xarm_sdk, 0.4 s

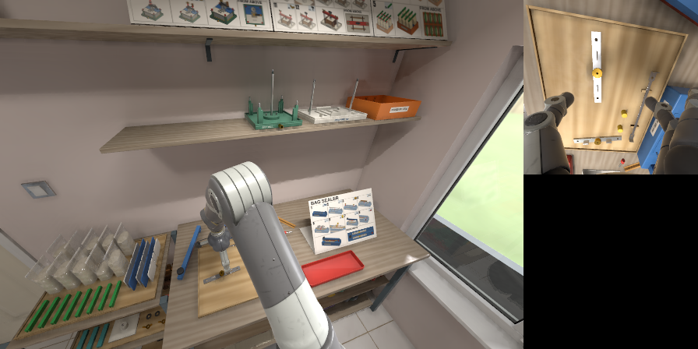R 564 159 114, 4 -3 -100, 100 9 3, 125, tips 0 -77 176, 30 125 157, 0 72 178, -30 121 160. Base. Camera 25 131 886, 81 -25 -53, -29 -96 0
arm.set_servo_cartesian([564.2, 158.7, 114.2, 178.1, 1.8, 95.2])
arm.set_gripper_position(700)
arm.move_thumb(0.0, -76.9, 176.0)
arm.move_index(30.3, 124.6, 157.1)
arm.move_middle(0.0, 71.9, 177.8)
arm.move_ring(-30.3, 121.1, 160.2)
base.move(0.0, 0.0, 0.0)

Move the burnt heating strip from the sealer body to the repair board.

arm.set_servo_cartesian([641.9, 104.1, 119.4, 179.0, 1.1, 92.9])
arm.set_gripper_position(542)
arm.move_thumb(0.0, -65.9, 176.2)
arm.move_index(30.3, 124.8, 157.4)
arm.move_middle(0.0, 52.5, 177.9)
arm.move_ring(-30.3, 124.6, 156.9)
